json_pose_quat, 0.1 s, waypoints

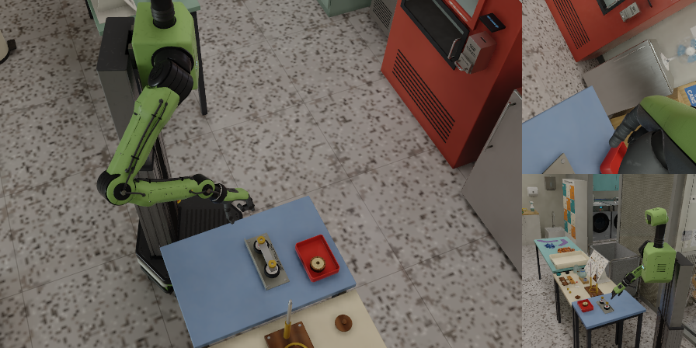R 263 -320 168, 24 -34 -91, 82 57 0, 47, tips 15 4 124, 15 89 126, 7 44 74, -10 40 66. Base. Camera 302 -1341 1882, 1 57 -82, 100 -2 0
{"arm": {"position": [0.263, -0.320, 0.168], "rotation": [0.191, 0.453, 0.865, -0.099], "gripper": 0.047, "thumb": [0.015, 0.004, 0.124], "index": [0.015, 0.089, 0.126], "middle": [0.007, 0.044, 0.074], "ring": [-0.010, 0.040, 0.066]}, "base": [0.000, 0.000, 0.000]}

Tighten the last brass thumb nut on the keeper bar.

{"done": true}
